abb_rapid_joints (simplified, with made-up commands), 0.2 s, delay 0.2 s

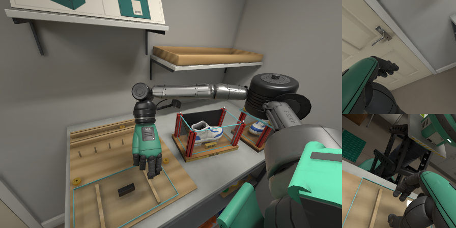R joints 113 63 -111 108 128 -94 -115, 365 -231 120, 3 4 -100, -91 41 -2, 32, tips 15 23 124, 24 70 126, 6 71 126, -10 41 66, -21 39 60. L joints 90 66 -37 116 79 -107 40, 445 286 371, 0 1 -100, -100 0 0, 96, tips 15 12 123, 21 -106 124, 4 -106 125, -13 -107 122, -28 -104 102. Torso joints 236. Base. Head -42 26. Camera 129 -61 490, 61 -60 -52, -66 -75 9
T_ROB_R: MoveAbsJ [112.9,62.9,-110.6,108.0,128.5,-93.7,-115.0], v10, fine, tool0;
T_ROB_R: g_MoveTo 32.2;
T_ROB_R: Set_thumb [14.8,23.3,124.4];
T_ROB_R: Set_index [24.2,70.4,125.5];
T_ROB_R: Set_middle [6.1,70.6,125.7];
T_ROB_R: Set_ring [-9.7,40.6,66.3];
T_ROB_R: Set_little [-21.1,39.0,59.5];
T_ROB_L: MoveAbsJ [90.3,66.2,-37.5,115.8,79.1,-106.7,40.0], v10, fine, tool0;
T_ROB_L: g_MoveTo 96.0;
T_ROB_L: Set_thumb [15.1,12.0,123.1];
T_ROB_L: Set_index [21.1,-105.7,124.2];
T_ROB_L: Set_middle [4.0,-106.2,125.3];
T_ROB_L: Set_ring [-12.5,-106.9,121.5];
T_ROB_L: Set_little [-28.1,-104.4,102.2];
Set_torso [235.9];
Set_base [0.0,0.0,0.0];
Set_head [-41.7,25.9];

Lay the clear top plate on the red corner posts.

T_ROB_R: MoveAbsJ [107.4,43.4,-110.8,97.6,129.3,-93.7,-120.0], v400, fine, tool0;
T_ROB_R: g_MoveTo 32.6;
T_ROB_R: Set_thumb [14.8,22.9,124.4];
T_ROB_R: Set_index [24.1,70.5,125.5];
T_ROB_R: Set_ring [-9.7,40.6,66.5];
T_ROB_R: Set_little [-20.9,39.0,59.5];
T_ROB_L: MoveAbsJ [90.0,66.2,-37.6,116.0,79.0,-106.5,40.2], v10, fine, tool0;
Set_torso [237.7];
Set_base [0.0,-0.1,0.0];
